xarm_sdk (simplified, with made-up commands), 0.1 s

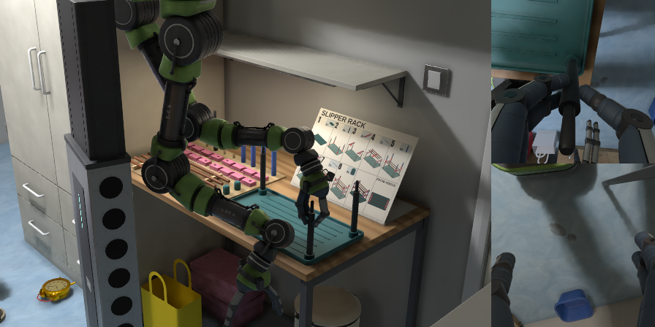R 153 -407 -21, 0 0 -100, 100 0 0, 126, tips 0 -75 146, 12 74 147, -12 74 147. L 406 -281 136, -1 3 -100, 26 -97 -3, 9, tips 0 14 145, 12 -13 146, -12 -13 146. Base. Camera -502 -1652 1007, 42 82 -39, 89 -45 0
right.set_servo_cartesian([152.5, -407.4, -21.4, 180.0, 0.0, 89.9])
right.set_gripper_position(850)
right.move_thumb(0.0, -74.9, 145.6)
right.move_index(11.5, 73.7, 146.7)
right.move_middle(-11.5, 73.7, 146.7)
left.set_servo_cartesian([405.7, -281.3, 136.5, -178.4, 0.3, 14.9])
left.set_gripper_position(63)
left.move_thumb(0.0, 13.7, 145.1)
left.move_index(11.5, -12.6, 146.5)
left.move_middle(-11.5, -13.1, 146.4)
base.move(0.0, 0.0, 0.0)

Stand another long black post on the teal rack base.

right.set_servo_cartesian([152.8, -407.5, -21.5, 180.0, 0.0, 89.9])
right.move_index(11.5, 73.6, 146.8)
right.move_middle(-11.5, 73.6, 146.8)
left.set_servo_cartesian([405.8, -281.9, 136.7, -178.4, 0.3, 14.9])
left.set_gripper_position(86)
left.move_thumb(0.0, 15.7, 145.1)
left.move_index(11.5, -15.6, 146.5)
left.move_middle(-11.5, -16.1, 146.4)
